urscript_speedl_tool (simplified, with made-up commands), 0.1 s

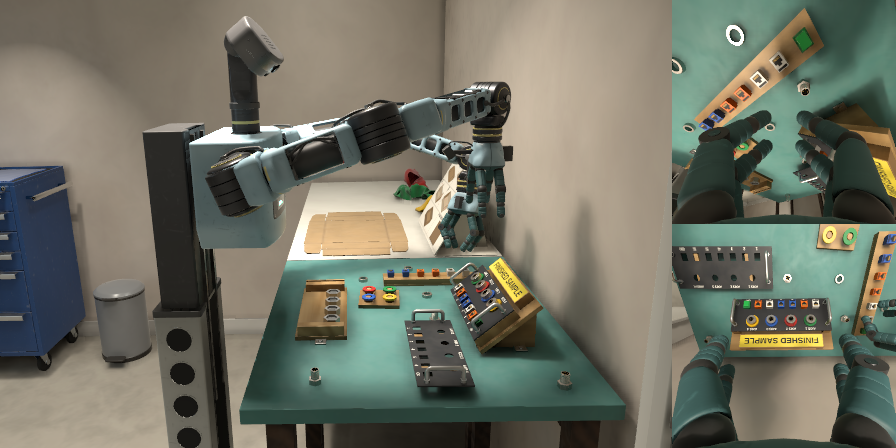R 308 284 1191, 0 100 0, 2 0 100, 112, tips 19 -66 131, 19 66 131, -19 66 131, -19 -66 131. L 305 441 1410, -17 97 -19, 76 0 -65, 25, tips 19 21 131, 19 -21 131, -19 -21 131, -19 21 131. Base. Camera 561, -1 26 97, 100 3 0

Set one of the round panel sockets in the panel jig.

right: speedl(in_tool([0.000, -0.003, 0.000, 0.00, 0.00, 0.00]), a=5)
right: rq_move(0)
right: set_thumb([0.000, 0.000, 0.000])
right: set_index([0.000, 0.000, 0.000])
right: set_middle([0.000, 0.000, 0.000])
right: set_ring([0.000, 0.000, 0.000])
left: speedl(in_tool([-0.011, 0.066, 0.084, -0.10, -0.11, -0.42]), a=5)
left: rq_move(197)
left: set_thumb([0.000, 0.000, 0.000])
left: set_index([0.000, 0.000, 0.000])
left: set_middle([0.000, 0.000, 0.000])
left: set_ring([0.000, 0.000, 0.000])
set_base([0.000, 0.000, 0.00])
